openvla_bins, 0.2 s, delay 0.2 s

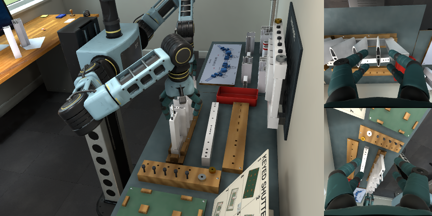R 60 6 907, 9 72 69, -99 13 0, 69, tips 19 -43 131, 19 43 131, -19 43 131, -19 -43 131. L 122 -145 1315, 11 82 55, 32 -56 76, 42, tips 19 30 131, 19 -29 131, -19 -29 131, -19 29 131. Base. Camera 834, -10 -82 -56

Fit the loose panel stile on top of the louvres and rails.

128 128 128 128 128 128 159 128 128 128 128 128 128 128 128 128 128 128 128 148 133 114 133 170 156 104 128 128 128 128 128 128 128 128 128 128 128 128 128 128 128
